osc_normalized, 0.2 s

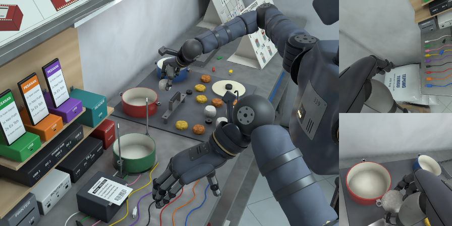R 458 -542 158, 24 7 -97, 25 -97 0, 26, tips 15 18 124, 15 75 125, 6 43 69, -10 41 62, -21 40 56. L 476 270 374, 0 0 -100, -100 0 0, 96, tips 15 12 123, 21 -106 124, 4 -106 125, -13 -107 122, -28 -104 102. Base. Camera 575 861 973, -8 -82 -56, -100 8 2

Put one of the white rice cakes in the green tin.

[0.234, 0.093, 0.119, -0.002, 0.003, 0.201, 0.76, 0.000, 0.000, 0.000, 0.000, 0.000, 0.000, 0.000, 0.000, 0.000, 0.000, 0.000, 0.000, 0.000, 0.000, 0.000, 0.000, 0.000, 0.000, 0.000, 0.000, 0.000, -1.00, 0.000, 0.000, 0.000, 0.000, 0.000, 0.000, 0.000, 0.000, 0.000, 0.000, 0.000, 0.000, 0.000, 0.000, 0.000, 0.000, 0.000, 0.000]
